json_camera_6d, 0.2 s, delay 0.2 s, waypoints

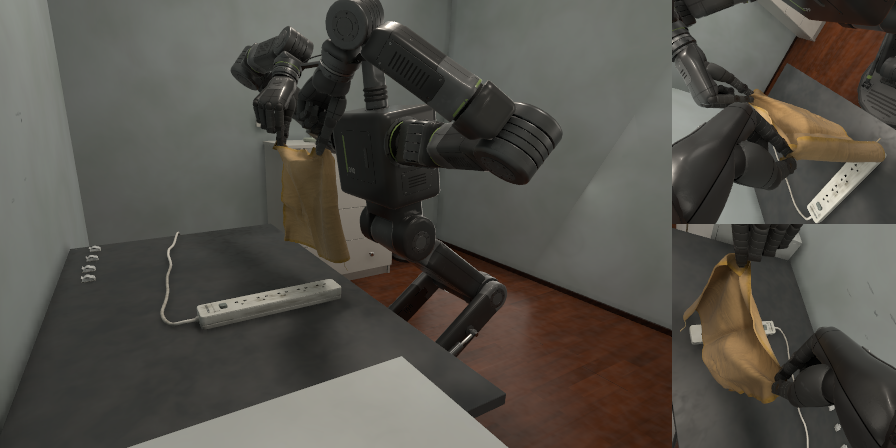R -122 -184 884, -3 93 38, -32 35 -88, 0, tips 15 40 125, 16 53 126, 6 45 63, -10 43 56, -22 42 51. L -31 -141 729, -25 95 20, 24 26 -93, 0, tips 15 -39 124, 17 -53 125, 7 -45 62, -11 -43 56, -22 -42 51. Camera 1118, 0 -96 -26
{"right": {"position": [-0.122, -0.184, 0.884], "rotation": [0.948, 0.148, -0.280, -0.315, 0.348, -0.883], "gripper": 0.000, "thumb": [0.015, 0.040, 0.125], "index": [0.016, 0.053, 0.126], "middle": [0.006, 0.045, 0.063], "ring": [-0.010, 0.043, 0.056], "little": [-0.022, 0.042, 0.051]}, "left": {"position": [-0.031, -0.141, 0.729], "rotation": [0.939, 0.183, 0.291, 0.238, 0.264, -0.935], "gripper": 0.000, "thumb": [0.015, -0.039, 0.124], "index": [0.017, -0.053, 0.125], "middle": [0.007, -0.045, 0.062], "ring": [-0.011, -0.043, 0.056], "little": [-0.022, -0.042, 0.051]}}

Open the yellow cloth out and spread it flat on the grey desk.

{"right": {"position": [-0.136, -0.196, 0.929], "rotation": [0.934, 0.184, -0.307, -0.354, 0.362, -0.862], "gripper": 0.001, "thumb": [0.019, 0.073, 0.110], "index": [0.023, 0.021, 0.109], "middle": [0.006, 0.044, 0.064], "ring": [-0.010, 0.043, 0.056], "little": [-0.021, 0.041, 0.052]}, "left": {"position": [-0.046, -0.153, 0.773], "rotation": [0.941, 0.153, 0.301, 0.255, 0.265, -0.930], "gripper": 0.000, "thumb": [0.018, -0.066, 0.111], "index": [0.021, -0.026, 0.111], "middle": [0.007, -0.045, 0.063], "ring": [-0.011, -0.042, 0.056], "little": [-0.021, -0.042, 0.051]}}
